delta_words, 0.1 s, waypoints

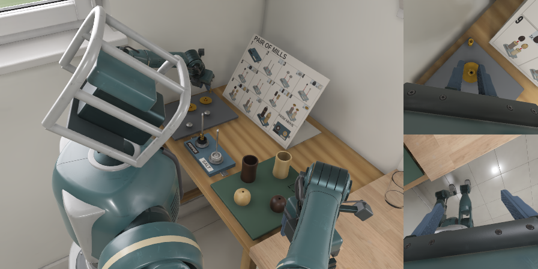R 203 652 394, 0 100 0, 32 0 -95, 110. L 26 889 1330, 24 86 45, 88 0 -47, 26. Base. Camera 977, 1 66 75, 100 -2 0

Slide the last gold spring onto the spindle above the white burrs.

R down 1 tipaway 0 L right 25 down 21 away 60 tipaway 2 ccw 6 tipright 1 B500499500
